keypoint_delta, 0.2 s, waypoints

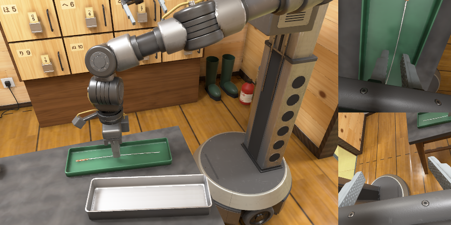R -71 333 994, 43 62 -66, -90 21 -38, 110. L -157 596 598, 0 100 1, -15 -1 99, 22. Camera 627, 0 61 79, 100 0 0

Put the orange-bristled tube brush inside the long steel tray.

R500500500 L500505501
